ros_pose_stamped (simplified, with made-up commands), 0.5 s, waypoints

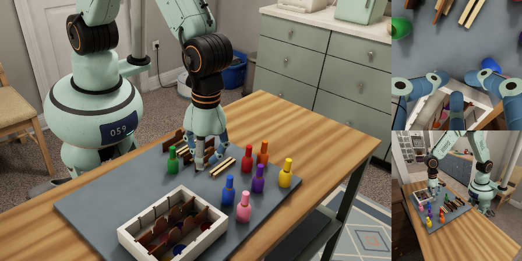R 483 -48 112, 1 -2 -100, 100 2 1, 22, tips 0 -19 146, 17 10 146, -16 9 147. Base. Camera 880 -487 586, -58 60 -55, 71 70 1
pose: {position: {x: 0.4834, y: -0.0476, z: 0.1118}, orientation: {x: 0.701, y: 0.713, z: -0.001, w: 0.010}}
gripper: {position: 0.0222}
thumb: {thumb_x: 0.0000, thumb_y: -0.0189, thumb_z: 0.1463}
index: {index_x: 0.0166, index_y: 0.0100, index_z: 0.1464}
middle: {middle_x: -0.0165, middle_y: 0.0093, middle_z: 0.1466}
base: {forward: 0.0000, left: 0.0000, turn_left: 0.000}

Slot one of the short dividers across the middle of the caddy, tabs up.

pose: {position: {x: 0.4254, y: 0.0480, z: 0.0844}, orientation: {x: 0.697, y: 0.717, z: -0.001, w: 0.005}}
gripper: {position: 0.0220}
thumb: {thumb_x: 0.0000, thumb_y: -0.0190, thumb_z: 0.1463}
index: {index_x: 0.0168, index_y: 0.0100, index_z: 0.1463}
middle: {middle_x: -0.0161, middle_y: 0.0091, middle_z: 0.1464}
base: {forward: 0.0000, left: 0.0001, turn_left: 0.000}
